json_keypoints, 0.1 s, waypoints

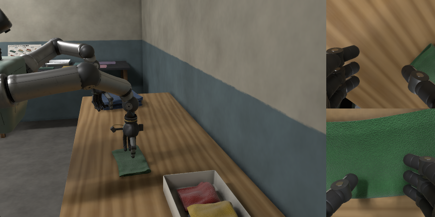R 583 35 58, -1 1 -100, -8 100 1, 59, tips 0 -39 145, 23 37 147, 0 37 146, -23 38 146. L 474 325 199, 24 0 -97, 68 -71 17, 55, tips 0 37 145, 23 -35 146, 0 -35 146, -23 -36 147. Base. Camera 482 -1301 674, 18 94 -29, 98 -19 0
{"right": {"points": [585.0, 34.1, 177.7, 586.5, -4.4, 57.4, 580.3, 74.3, 58.0], "thumb": [0.0, -39.2, 144.9], "index": [23.0, 37.4, 146.8], "middle": [0.0, 37.4, 146.5], "ring": [-23.0, 37.5, 146.5]}, "left": {"points": [445.5, 325.3, 315.7, 499.6, 298.2, 205.5, 448.7, 351.6, 192.8], "thumb": [0.0, 37.0, 144.9], "index": [23.0, -35.5, 146.4], "middle": [0.0, -35.5, 146.5], "ring": [-23.0, -35.8, 146.6]}, "base": [0.0, 0.0, 0.000]}

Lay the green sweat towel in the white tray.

{"right": {"points": [584.1, 34.5, 159.5, 586.9, -4.2, 39.1, 579.0, 75.6, 40.0], "thumb": [0.0, -40.2, 144.9], "index": [23.0, 37.8, 146.8], "middle": [0.0, 37.8, 146.5], "ring": [-23.0, 37.6, 146.5]}, "left": {"points": [445.0, 326.1, 315.5, 499.8, 298.1, 205.7, 448.6, 352.2, 192.5], "thumb": [0.0, 38.0, 144.9], "index": [23.0, -35.8, 146.5], "middle": [0.0, -35.8, 146.5], "ring": [-23.0, -36.1, 146.7]}, "base": [0.3, -0.6, 0.000]}
